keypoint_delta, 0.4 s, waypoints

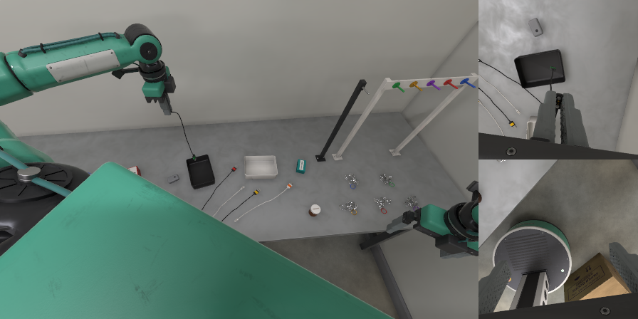R 433 531 130, 0 100 1, 87 1 -49, 110. L -233 467 522, 0 100 0, 5 0 100, 7. Head 29 55. Camera 800, 0 82 57, 100 0 0

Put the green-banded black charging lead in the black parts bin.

R500500500 L493556507501500491502499505
